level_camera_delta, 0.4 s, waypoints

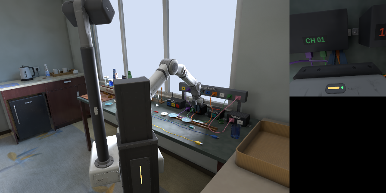R 402 573 1356, 13 98 14, 70 1 -72, 11. Base. Camera 615, -2 30 95, 100 6 0

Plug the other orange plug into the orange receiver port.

R498499498503500497510
